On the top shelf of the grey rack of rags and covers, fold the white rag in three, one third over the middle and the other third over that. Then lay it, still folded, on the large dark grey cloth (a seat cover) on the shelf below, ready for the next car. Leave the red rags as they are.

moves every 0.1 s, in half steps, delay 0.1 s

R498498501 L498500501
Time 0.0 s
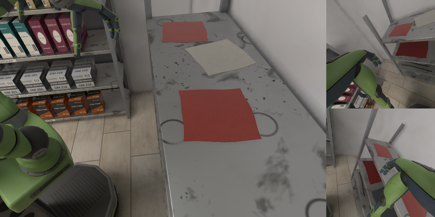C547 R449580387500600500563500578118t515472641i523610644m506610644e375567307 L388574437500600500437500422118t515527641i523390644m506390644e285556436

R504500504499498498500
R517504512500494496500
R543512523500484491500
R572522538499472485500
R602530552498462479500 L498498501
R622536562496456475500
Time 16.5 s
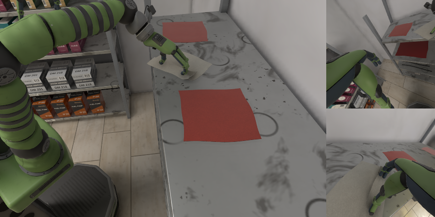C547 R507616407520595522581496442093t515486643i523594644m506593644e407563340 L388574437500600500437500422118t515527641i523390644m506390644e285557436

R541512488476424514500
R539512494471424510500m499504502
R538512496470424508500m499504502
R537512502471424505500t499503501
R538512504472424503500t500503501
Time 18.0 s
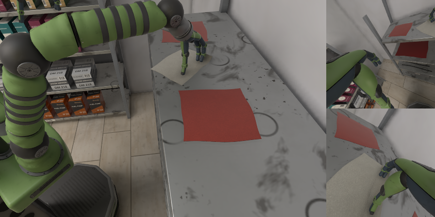C547 R524617409509599494565499576092t515488643i522594644m507596645e419567352 L388574437500600500437500422118t515527641i523390644m506390644e285557436

R493510530497416495500m500500499
R487510531497416495500t501503501
R482510531498418496500m499498499
R479510530499422498500
R481510525499436498500i502500500
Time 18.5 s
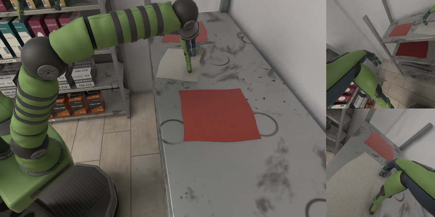C547 R524617415517599499513498599093t515488643i522594643m507596644e428572356 L388574437500600500437500422118t515527641i523390644m506390644e285557436

R485510519500452500500m500499500
R487510511500470500500i502501501
R492510506t501502501
hold
hold
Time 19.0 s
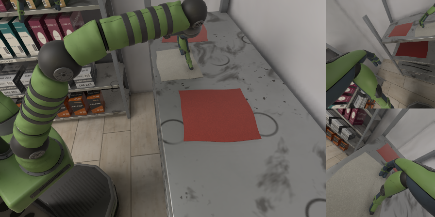C547 R521617419517598505482498598092t515488643i523594644m506595643e433576359 L388574437500600500437500422118t515527641i523390644m506390644e285557436

hold
R489512501
R479512499
R461512497
R444510495497500499500
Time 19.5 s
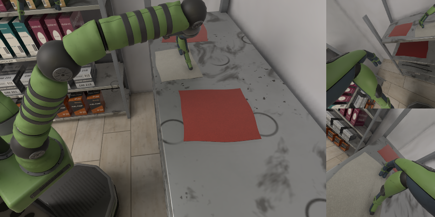C547 R520617419517598506481498598092t514487643i523595644m506595643e433575358 L388574437500600500437500422118t515527641i523390644m506390644e285557436

R431510492t503502500
R427510492498502501500
R427512492
R429510493t502501501
R441510494
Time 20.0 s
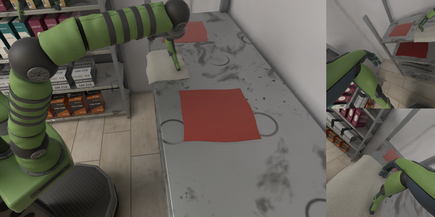C547 R508617418517598506482497598092t515488642i523595644m506595643e423569351 L388574437500600500437500422118t515527641i523390644m506390644e285557436

R454510494
Ri501499500
hold
hold
R495510498
